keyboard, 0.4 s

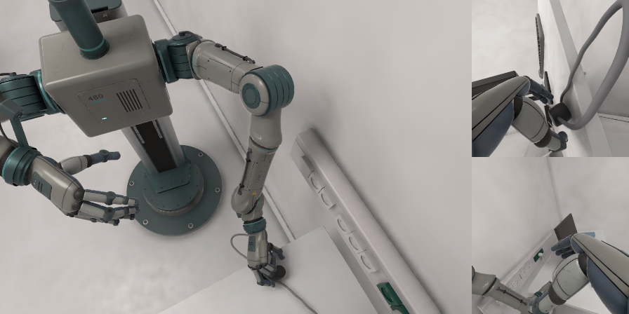R -195 504 190, 77 55 33, 49 -17 -86, 93, tips 15 -10 122, 21 103 119, 4 105 123, -13 105 119, -28 101 98. L 113 942 79, 71 56 -43, 46 10 88, 66, tips 15 -6 122, 23 -86 123, 6 -87 123, -9 -32 78, -19 -32 71. Camera 1719, 0 91 42, 100 0 0

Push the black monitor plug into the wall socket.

L> d7 f11 s5 x12 thumb 0 -5 0 index 0 6 0 middle 0 6 0
